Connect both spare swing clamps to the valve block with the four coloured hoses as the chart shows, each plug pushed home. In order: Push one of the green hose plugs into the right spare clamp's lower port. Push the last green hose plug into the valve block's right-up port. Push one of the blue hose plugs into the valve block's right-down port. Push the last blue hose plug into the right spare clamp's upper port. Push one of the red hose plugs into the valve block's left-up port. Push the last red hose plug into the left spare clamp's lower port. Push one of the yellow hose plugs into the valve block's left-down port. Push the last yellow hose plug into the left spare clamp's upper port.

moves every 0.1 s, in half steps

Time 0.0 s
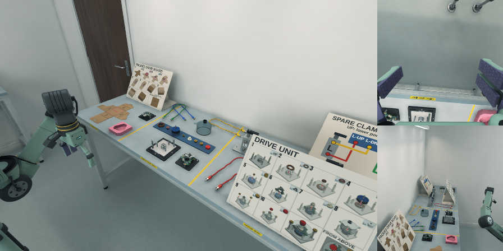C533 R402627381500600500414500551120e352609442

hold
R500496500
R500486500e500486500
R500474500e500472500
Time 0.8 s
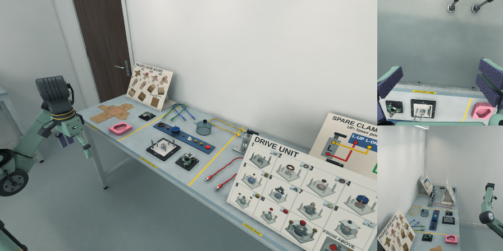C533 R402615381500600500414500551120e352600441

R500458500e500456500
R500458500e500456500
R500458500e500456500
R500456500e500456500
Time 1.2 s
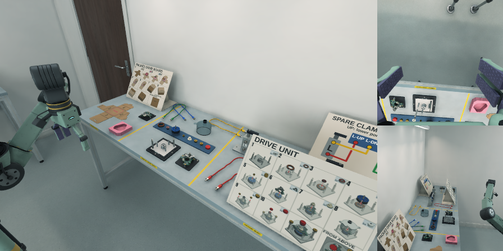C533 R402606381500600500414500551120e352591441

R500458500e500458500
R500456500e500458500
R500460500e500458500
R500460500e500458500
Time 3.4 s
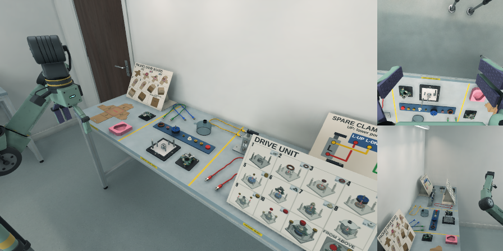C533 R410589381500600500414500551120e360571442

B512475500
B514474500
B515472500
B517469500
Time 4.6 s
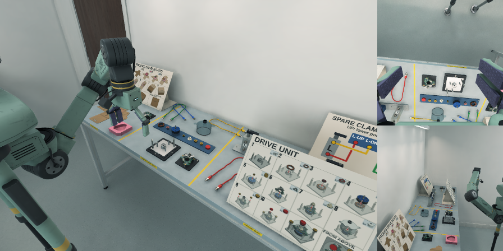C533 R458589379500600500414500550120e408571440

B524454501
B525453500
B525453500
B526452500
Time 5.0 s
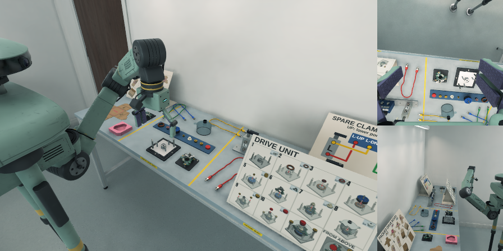C533 R480589378500600500414500550120e429571439

B526451501
B526451500
B526451500
B526452500
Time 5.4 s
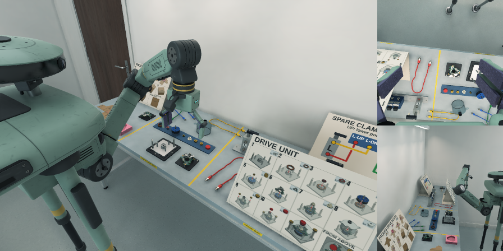C533 R502589377500600500414500550120e452571438

B526452501
B525453500
B524454500
B524455500
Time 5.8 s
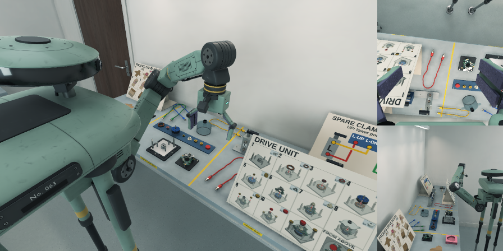C533 R524589376500600500414500550120e473571437

B524455501
B523456500
B522459500
B521461500
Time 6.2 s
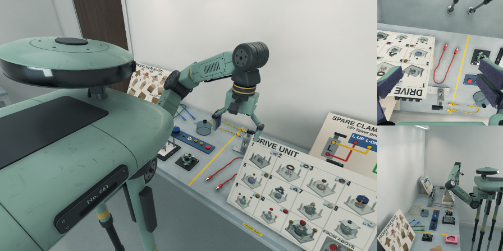C533 R544589376500600500414500550120e494571437

B521462501
B519464500
B518466500
B517468500
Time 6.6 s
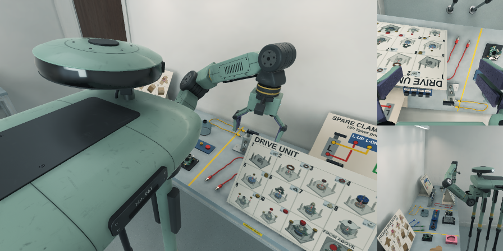C533 R561589375500600500413500550120e510571436

B516471500
R500500500 B514473500
B513476500
B511478500
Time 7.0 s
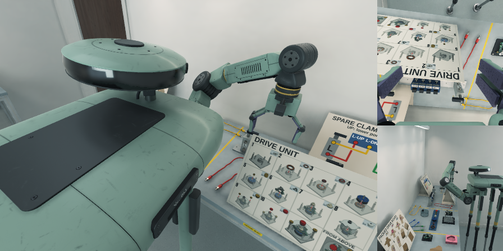C533 R574589375500600500413500550120e523571436

B510481500
B508484500
B507487500
B506490500
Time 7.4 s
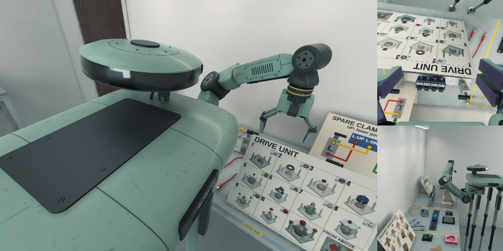C533 R582589374500600500413500550120e531571435

B504493500
hold
hold
hold
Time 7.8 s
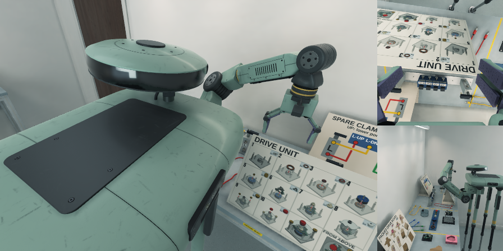C533 R584589374500600500413500550120e533571435

hold
hold
hold
hold
R487508523498484499494
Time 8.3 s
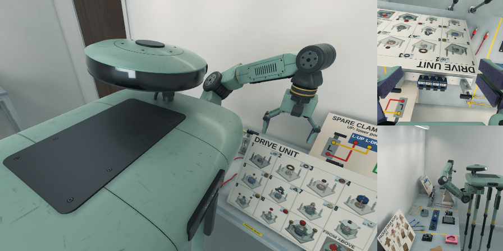C533 R584589374500600500413500550120e533571435

R472518549498464499483
R453526579498446499500
R440530594498436499477
R429534607499430497500
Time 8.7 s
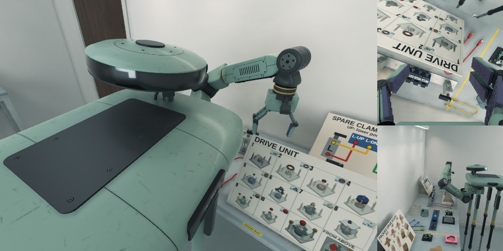C533 R575593388502600499402502519098e517575444

R424534611500428500483
R420532610500430500500
R418532609499434502484
R418532609501436503500e357528494
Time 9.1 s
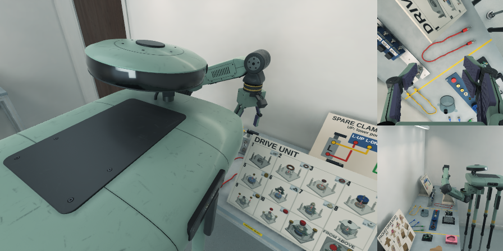C533 R559600410503600499405503470077e488583450

R419530607501440503486e354510470
R417530608502438504500e356502453
R415532607501440503485e368502442
R417534608501440503500e391512447
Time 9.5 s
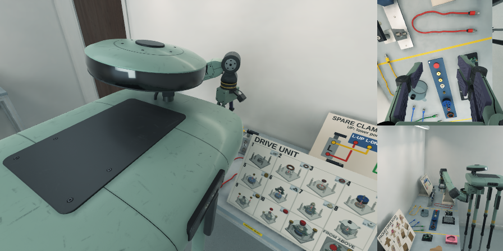C533 R541607432502600500426501432059e459585441

R418532606502442501485e412516451
R419534607502442501500e423500442
R419536607502442501485e434498444
R419536607502442504500e451502458
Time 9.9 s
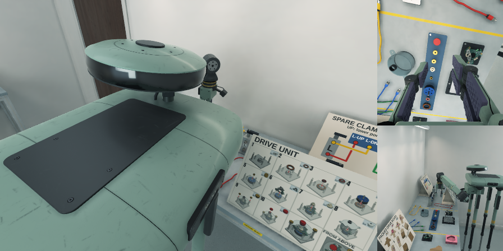C533 R524614453501600500460501408040e443587430

R419538607501442503490
R422540607502442501500
R422542607503440502500
R422542607503442502500
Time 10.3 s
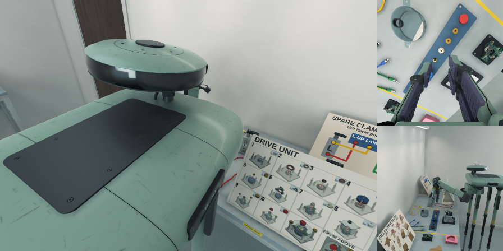C533 R507622474500600500501500400030e437590426

R422544607502442501500
R422546607502442501500
R424546608502440501500
R424546608503440502500
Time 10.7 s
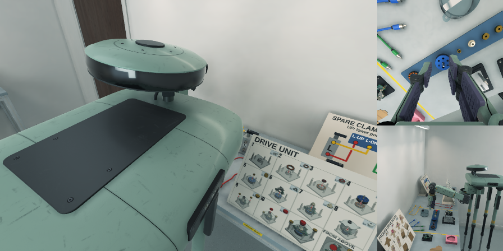C533 R490632496500600499542499409030e436594428

R424548603503442502500
R422550604502442501500
R423552602502442501500
R427550600502442501500
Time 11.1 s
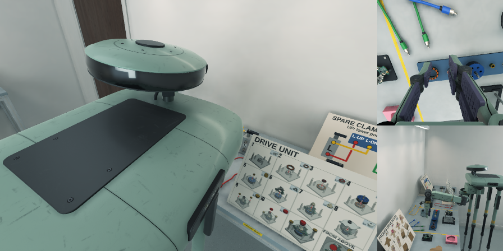C533 R473642516500600499575499434030e441598435

R432546592504446501500
R443538575504456501500
R458530556503468502500
R481516533502484501500
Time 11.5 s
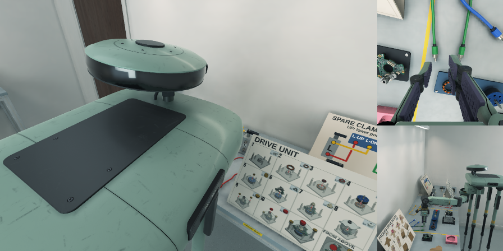C533 R460650531501600499592499461030e449604443

hold
hold
hold
hold
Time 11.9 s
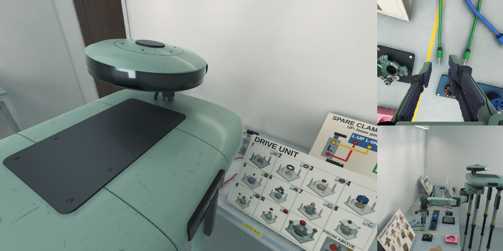C533 R460650533500600500593500463030e451604444

R502500501
hold
R501500503
hold
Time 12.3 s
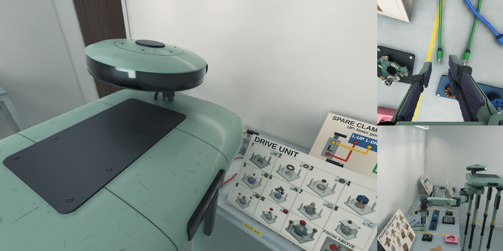C533 R460650533500600500593500463030e451604444

R502500501
hold
hold
R502516504
R504536508
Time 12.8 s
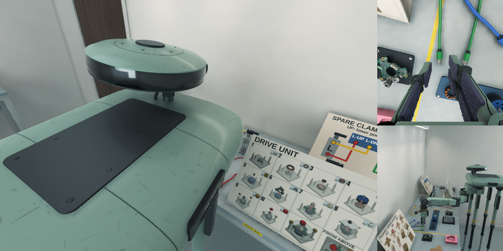C533 R460652533500600500593500463030e451605445

R505556511500498500500
R504560512
R503554509
R501544506
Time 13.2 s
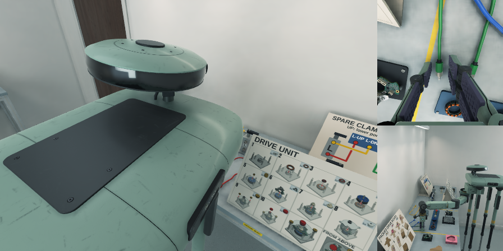C533 R461664536500600500593500464030e452610446

R501526503
R500512500
hold
hold
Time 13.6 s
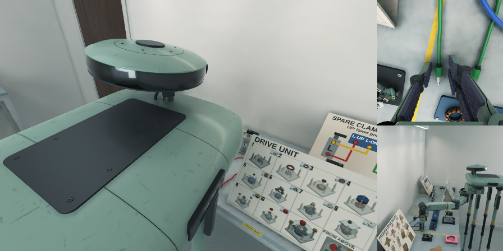C533 R461666536500600500593500464030e451612446

hold
R498500499500500500477
hold
hold
hold
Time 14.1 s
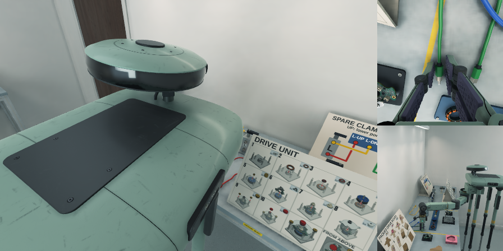C533 R461666535500600500593500464015e451612446

hold
hold
hold
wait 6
R498500499
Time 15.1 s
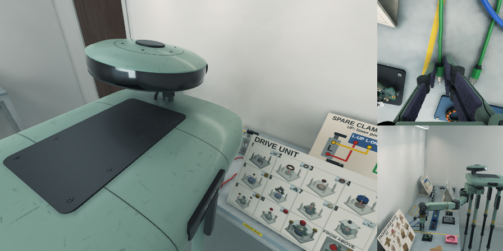C533 R461666536500600500593500464014e451612446

hold
hold
hold
R502478501499506502500
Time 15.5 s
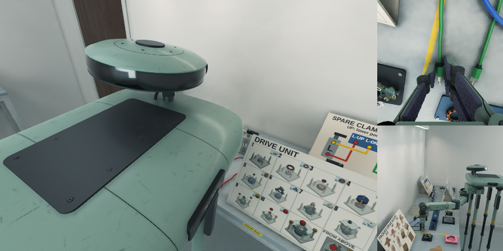C533 R461666535500600500593500464014e451612446

R505456503498512503500
R509440504496524507500
R514440504493536510500
R516438505493542514500
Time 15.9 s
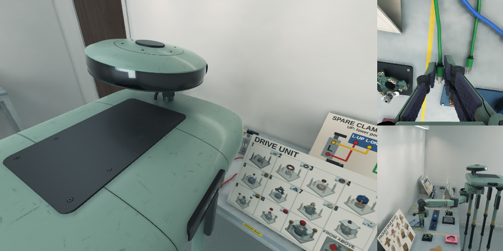C533 R462656536496600497586502450014e457607448

R514434507495544516500
R514418507493546517500
R516402508495548518500
R521388509495556523500
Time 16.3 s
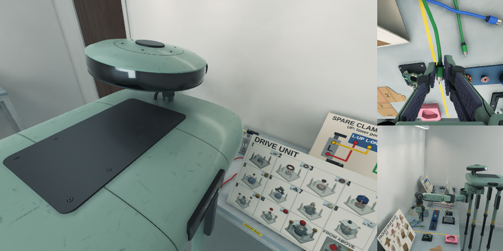C533 R465640538484599496565508425014e469599452

R522374510495566526500
R524368511497570529500
R521366512501570532500
R521364512504570534500
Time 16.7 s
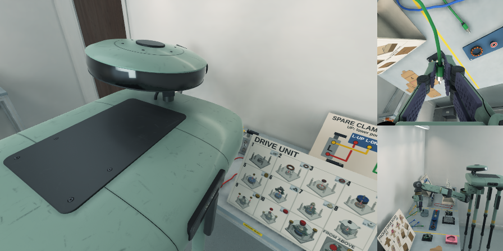C533 R470613540465594507521515403014e483587451

R521364509504568534500
R519366508507562533500
R517362507510560533500e491454470
R516362505512558532500e479472477
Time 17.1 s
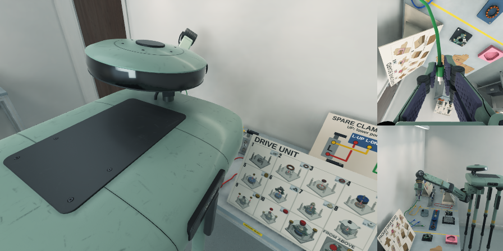C533 R474585541452583529473518405014e485575445

R513362506515554532500e476484482
R511360505518550534500e477486485
R512362501520548532500e478488486
R513364494523548530500e469490485
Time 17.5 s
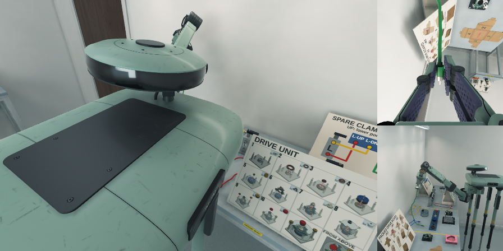C533 R477557542451567556436516424014e481572442

R518364488524550528500e462492482
R525376473525550524500e447494479
R534392460526548519500e439496476
R539408452523546515500e440500475
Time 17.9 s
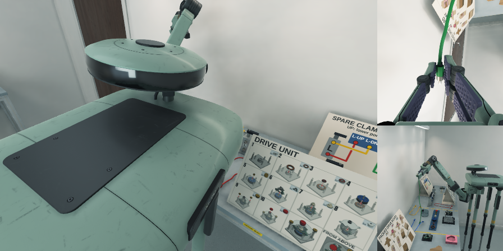C533 R482531537465548580412513454014e472570437

R544418445521546512500e446502476
R550428439519546508500
R552434432517548507500
R560442420517548504500
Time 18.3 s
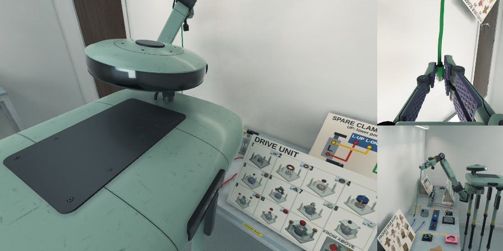C533 R492515525490533594401509486014e462570432

R567454410513548502500e468514493
R573470400509546501500e478518500
R579482392506546502500e485516504
R578492389504544501500e489514505
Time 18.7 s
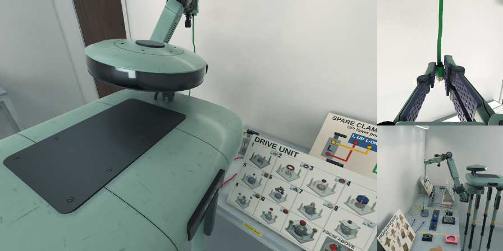C533 R507508505520525595402507519014e457573431

R581498385500544500500e497512508
R581504385500544500500e507510512
R580510387499544502500e511512517
R574524395496544502500e512518522
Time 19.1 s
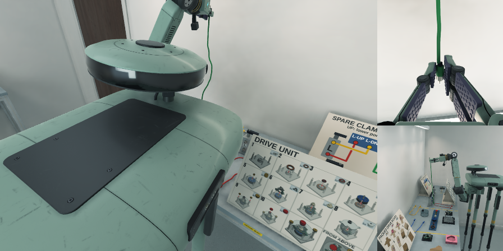C533 R524508481547524585412505547014e457575433

R568536404495544504500e516524527
R558548416492544504500e515534532
R550554428492542504500e516538534
R544558438493538507500e516540534
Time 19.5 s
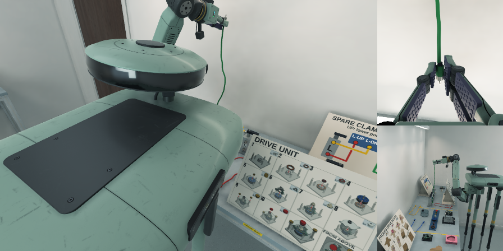C533 R537517464569528567429504571014e460581439

R540558443494536508500
R536550449496532507500
R530542455494528506500
R522542467494524506500
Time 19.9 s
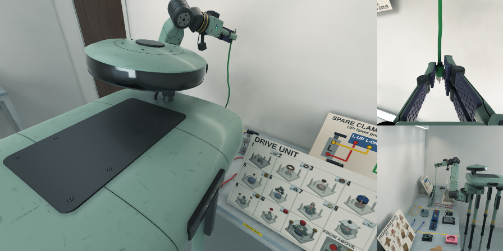C533 R544527453580533550446503584014e463588445

R513542480496520507500
R507530490
R502512497
hold
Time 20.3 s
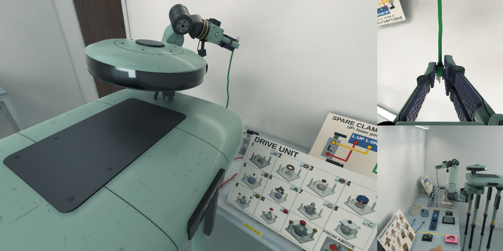C533 R546533450583536542454503589014e464592447

hold
hold
R500522500499508504500
R503542495497512508500
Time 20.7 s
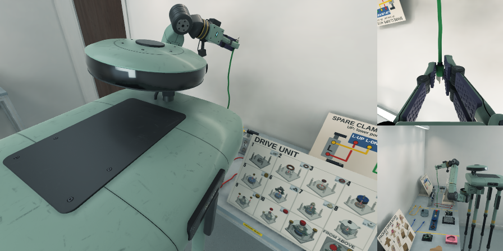C533 R546534450584537541455503589014e464593448

R520554484492512512500e516524515
R539552470489510517500e519502508
R558562452486510522500e506480494
R569574443482510527500e511474495
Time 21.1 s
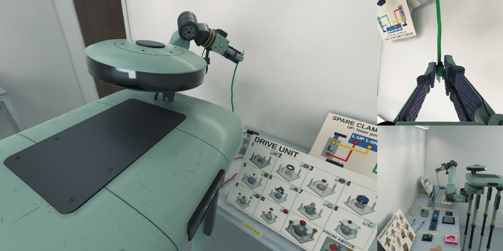C533 R554546445582548531462505592014e466595449

R576582435480512530500
R581588432479514532500
R581588432479514532500
R580588433481514533500
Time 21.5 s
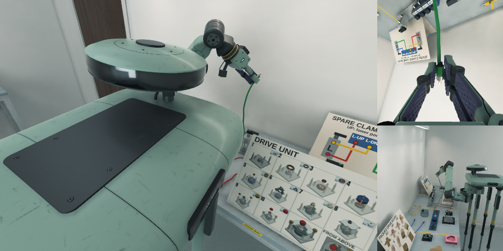C533 R570563431571568516468511594014e475590451

R579584435482514531500
R579586435482514531500
R576584435483514529500
R575586437483512529500e600506509
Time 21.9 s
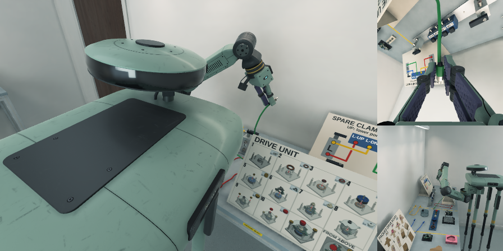C533 R586581418555584500475517595014e492587452

R573586440485508526500e599514506
R575588442485506523500
R571588444486502522500
R569586447485500519500
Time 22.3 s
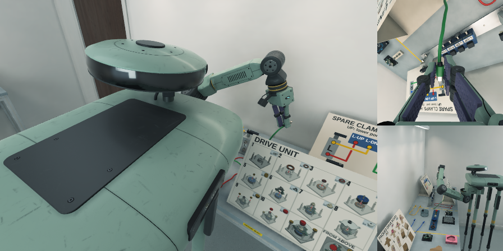C533 R601599406539591488475523594014e511589453

R566586450486498517500
R565586452486496514500
R564586451486496514500
R565586449484496513500
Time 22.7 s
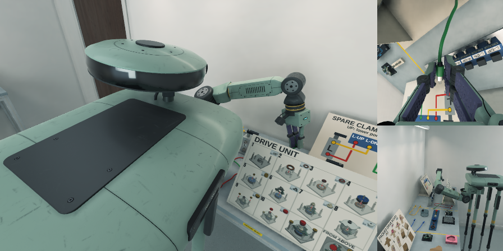C533 R615617396527594479470529591014e527594451

R565586452484496513500
R564584454487494513500
R564584454488490511500
R563580455490484508500
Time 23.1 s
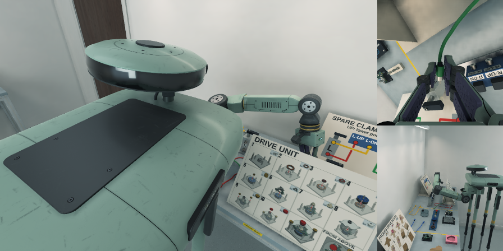C533 R628634386519594471463534587014e541602447

R561576459494474506500
R556570463498464506500
R552564465502456504500
R548558467505452503500
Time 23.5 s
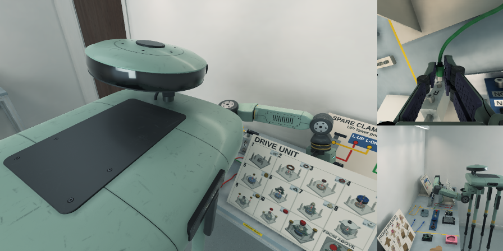C533 R640649378520594473443533575014e552606442

R547554469505450503500
R542548473505454503500
R527530484503470502500
R511510495
